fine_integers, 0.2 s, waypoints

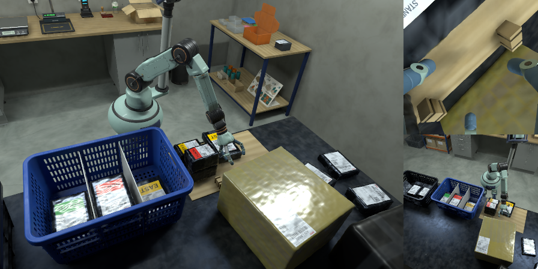R 581 160 94, 61 6 -79, 78 7 62, 102, tips 0 -58 146, 52 30 146, -52 29 147. Base. Camera 1164 -757 1104, -52 58 -63, 70 71 8
58054,15981,9409,17620,19318,6645,10214,0,-5782,14644,5183,2969,14643,-5189,2944,14656,0,0,0

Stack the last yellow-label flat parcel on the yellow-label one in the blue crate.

55635,16798,9317,17402,19613,6694,10493,0,-6250,14645,5212,2981,14641,-5230,2963,14655,5,-1,3
